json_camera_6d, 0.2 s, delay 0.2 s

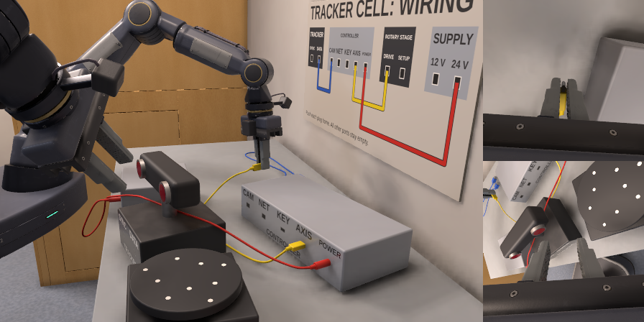R -156 11 526, 34 56 76, -4 81 -58, 34. L 54 7 1035, 7 97 21, 54 14 -83, 8. Base. Camera 415, 0 -95 -30
{"right": {"position": [-0.156, 0.011, 0.526], "rotation": [0.941, -0.169, -0.293, -0.037, 0.811, -0.584], "gripper": 0.034}, "left": {"position": [0.054, 0.007, 1.035], "rotation": [0.838, -0.175, 0.517, 0.541, 0.143, -0.829], "gripper": 0.008}, "base": [0.000, 0.000, 0.000]}

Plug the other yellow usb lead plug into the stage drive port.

{"right": {"position": [-0.154, 0.019, 0.530], "rotation": [0.931, -0.153, -0.331, -0.016, 0.890, -0.456], "gripper": 0.034}, "left": {"position": [0.037, 0.000, 0.907], "rotation": [0.907, -0.135, 0.398, 0.403, 0.005, -0.915], "gripper": 0.000}, "base": [0.000, 0.000, 0.000]}
